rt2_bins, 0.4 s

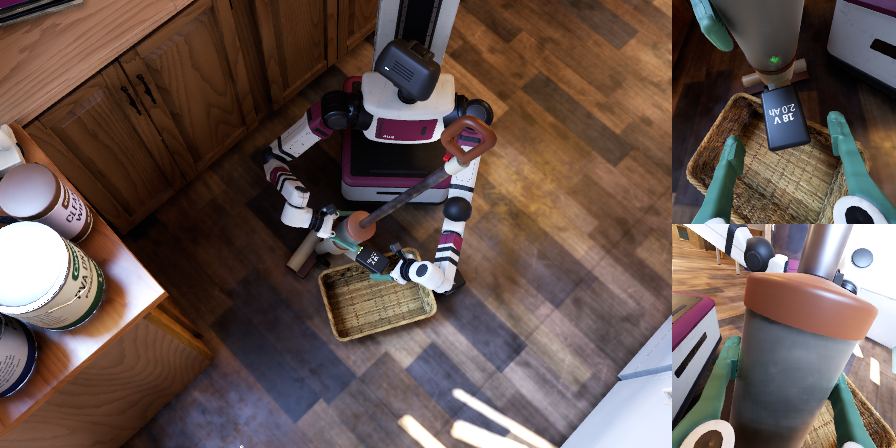R 403 -139 323, 14 95 -29, 99 -16 -4, 97. L 487 -50 257, -36 -55 -76, -83 56 -1, 100. Camera 1020 -203 2190, -32 0 -95, -2 100 1

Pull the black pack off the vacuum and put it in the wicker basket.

0 128 128 128 128 128 128 29 123 120 107 128 128 130 0
